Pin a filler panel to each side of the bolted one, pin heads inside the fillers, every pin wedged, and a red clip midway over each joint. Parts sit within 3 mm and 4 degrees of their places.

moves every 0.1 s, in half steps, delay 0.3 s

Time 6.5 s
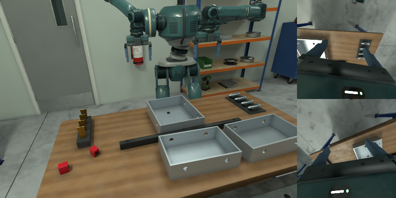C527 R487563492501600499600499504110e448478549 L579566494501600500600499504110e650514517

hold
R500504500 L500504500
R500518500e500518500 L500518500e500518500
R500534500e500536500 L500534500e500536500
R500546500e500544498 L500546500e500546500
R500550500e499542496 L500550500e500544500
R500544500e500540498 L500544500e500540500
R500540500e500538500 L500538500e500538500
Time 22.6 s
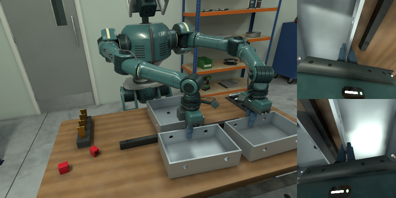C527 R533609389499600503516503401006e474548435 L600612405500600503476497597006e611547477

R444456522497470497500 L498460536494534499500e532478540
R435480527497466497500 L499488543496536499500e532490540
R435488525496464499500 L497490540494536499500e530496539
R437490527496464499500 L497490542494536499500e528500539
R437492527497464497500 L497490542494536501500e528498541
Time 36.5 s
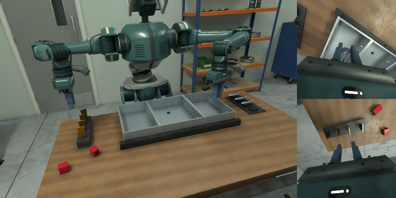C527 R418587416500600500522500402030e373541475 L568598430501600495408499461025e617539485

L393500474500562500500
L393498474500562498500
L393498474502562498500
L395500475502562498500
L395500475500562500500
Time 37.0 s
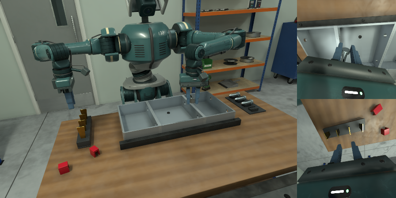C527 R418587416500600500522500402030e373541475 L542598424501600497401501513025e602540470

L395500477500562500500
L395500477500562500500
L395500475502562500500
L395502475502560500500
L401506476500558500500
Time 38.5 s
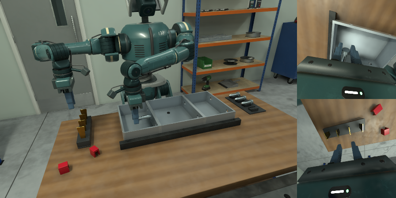C527 R418587416500600500522500402030e373541475 L483607409500600500478500598025e541547456

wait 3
L502514498500500498500
L502532498
L504548501502502498500
L508552502502502498500
L518536504
L527514506500500498500
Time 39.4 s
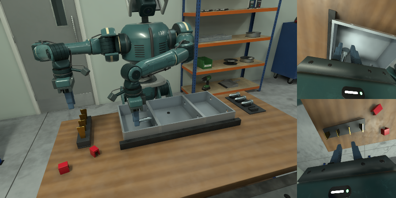C527 R418587416500600500522500402030e373541475 L483612409501600500478500598025e540550456

L537502508
L543500509
L547500508
L549498509
L539498507
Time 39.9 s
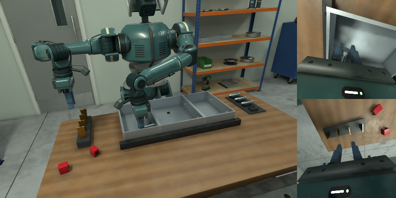C527 R418587416500600500522500402030e373541475 L490618411502600501479499598025e549552455

L526500504
L520500502
L510500500500500500515
L506500499500500498513
L504500499
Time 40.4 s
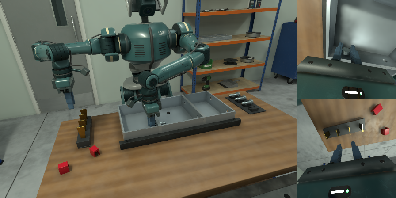C527 R418587416500600500522500402030e373541475 L500618413502600502478499598025e559551455

hold
L498500500500500500500
hold
hold
hold
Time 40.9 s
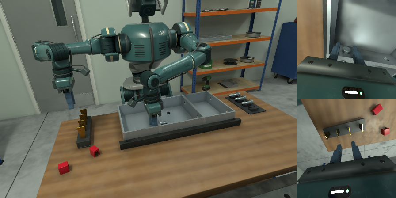C527 R418587416500600500522500402030e373541475 L501618413502600502479499598038e560551455

L496486501
L494466501
L490436500500498500500
L496416501500492500500
L529430517500472500500
L567454531500450500500
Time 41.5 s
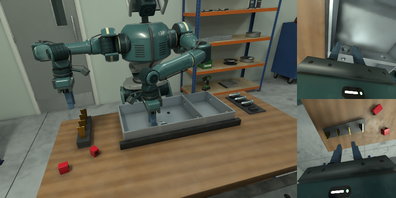C527 R418587416500600500522500402030e373541475 L499610413502600502478499598038e559547454

L592478539500436500500
L599494542498432500500
L603502543500432500500
L603502543500432500500
L603502545500430498500e596492550
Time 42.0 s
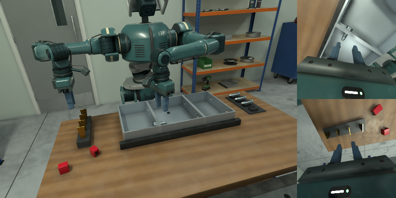C527 R418587416500600500522500402030e373541475 L514599420501600501442500581038e574541456

L603502545500432498500e590490557
L603502543500432500500e590494567
L603502543502430500500
L603502545502430500500
L603502545500432500500
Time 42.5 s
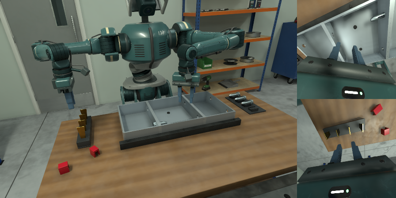C527 R418587416500600500522500402030e373541475 L545599433501600500403501524038e607539473

L603502545500432498500
L603502543500432498500
L601500543500434500500
L601500545500432500500
L601500545500432500500
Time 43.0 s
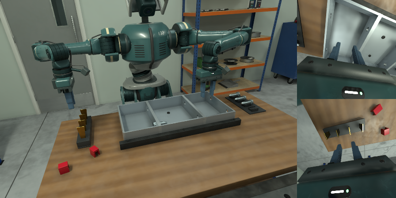C527 R418587416500600500522500402030e373541475 L570599445501600500406501465038e623540493

L599500542500434500500
L601500543500434500500
L601500543500432500500
L601500545500432500500
L601504545502434500500
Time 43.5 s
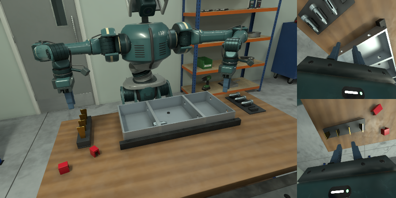C527 R418587416500600500522500402030e373541475 L600599459500600500452500412038e633542526

L597514542502436500500
L588526538500442500500
L558540525500460498500
L530548513500480498500
L511540505500492500500
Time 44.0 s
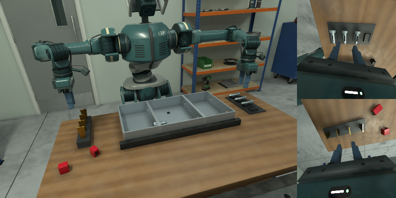C527 R418587416500600500522500402030e373541475 L624601470499600500508500400038e633544542

L504526501
L500514498
L500510500
hold
hold
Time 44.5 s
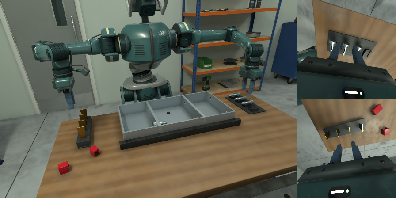C527 R418587416500600500522500402030e373541475 L631611473500600500523500403038e632544546

hold
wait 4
L498506500494500499500
L498516500488502497495
L500528500488502497500
L500538498488502497500
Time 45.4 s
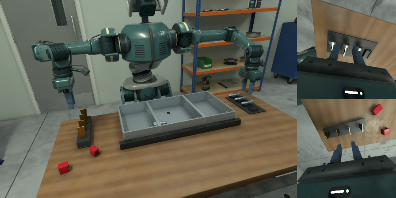C527 R418587416500600500522500402030e373541475 L631612473500600499523499403038e632544547

L500536498
L500524498
L500514498
L500510498500500500481
L500506500
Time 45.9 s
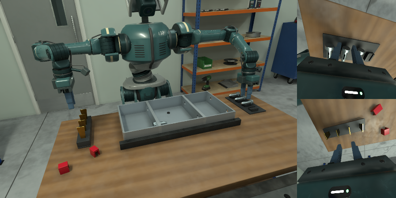C527 R418587416500600500522500402030e373541475 L630620472502600491521491403033e632545549

hold
hold
L500502500
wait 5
L500486502
L500466502
L498436500
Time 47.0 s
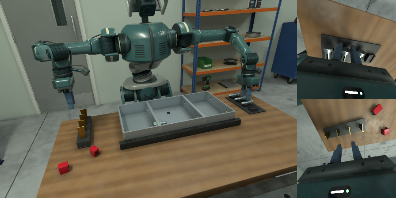C527 R418587416500600500522500402030e373541475 L631622472502600491521491403025e632545548

L490412498500504498500
L467410493500520498500
L441422489502534498500
L417452486503548497500
L400480482503558495500
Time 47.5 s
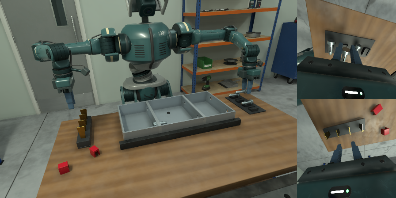C527 R418587416500600500522500402030e373541475 L629606472503600491518491402025e631544551

L392494480503562495500
L392498480503562497500
L392500480503562497500
L393502483503560497500e499496410
L394500481502560498500e493494402
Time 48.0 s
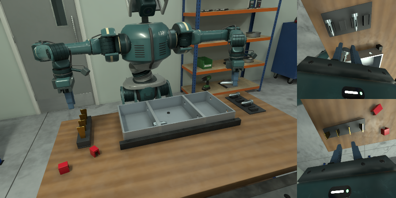C527 R418587416500600500522500402030e373541475 L604597467503600492467494406025e633544537

L394500481502562498500e483498392
L391500482503562497500e474500388
L391498482503562497500e462498383
L393500483502562498500e451498389
L394500481502562498500e439498394
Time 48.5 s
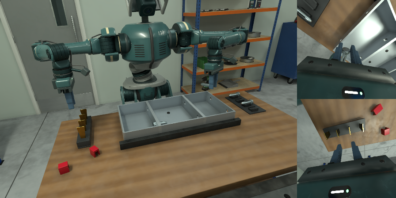C527 R418587416500600500522500402030e373541475 L577598462502600494424498435025e632544515

L394500481502560498500e429498396
L391500482502562498500e419498402
L391500482502562500500e413498413
Re502498500 L391500482502562500500e409498422
L393500483502562498500
